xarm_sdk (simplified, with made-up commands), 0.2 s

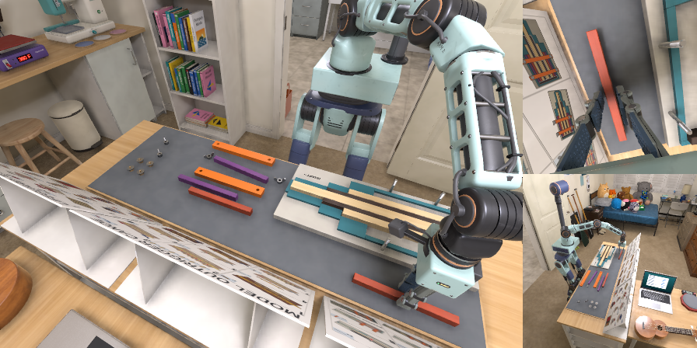R 637 292 49, 0 0 -100, -100 2 0, 25. Base. Camera 950 106 610, -64 -31 -71, -42 91 -1
arm.set_servo_cartesian([637.4, 291.7, 49.4, -179.9, -0.2, -91.1])
arm.set_gripper_position(154)
base.move(0.0, 0.0, 0.0)

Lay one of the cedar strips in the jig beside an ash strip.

arm.set_servo_cartesian([637.3, 291.7, 46.4, -179.7, -0.1, -91.1])
base.move(-0.1, -0.1, 0.0)
